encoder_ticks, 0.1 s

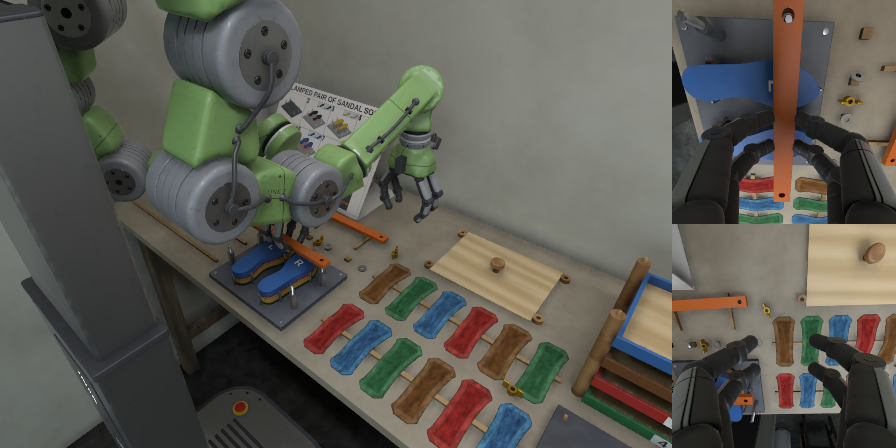R joints 1 -25 80 55 126 141 -145, 467 -201 180, 0 0 -100, 1 -100 0, 55, tips 18 -36 146, 18 35 146, -18 36 147, -18 -36 147. L joints -43 -33 47 93 130 135 -6, 293 -3 90, 0 -1 -100, 100 1 0, 18, tips 18 18 146, 18 -17 145, -18 -17 146, -18 17 146. Torso joints 797. Base. Camera -216 -621 709, 59 55 -59, 67 -74 -1
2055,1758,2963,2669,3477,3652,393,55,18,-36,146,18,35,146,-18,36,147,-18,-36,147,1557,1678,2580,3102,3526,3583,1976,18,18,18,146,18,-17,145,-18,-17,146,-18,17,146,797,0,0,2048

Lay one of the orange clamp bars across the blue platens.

2055,1758,2963,2669,3477,3651,393,56,18,-36,146,18,35,146,-18,36,146,-18,-36,147,1556,1686,2563,3100,3539,3564,1990,3,18,4,140,18,3,137,-18,3,137,-18,-4,137,797,0,0,2048
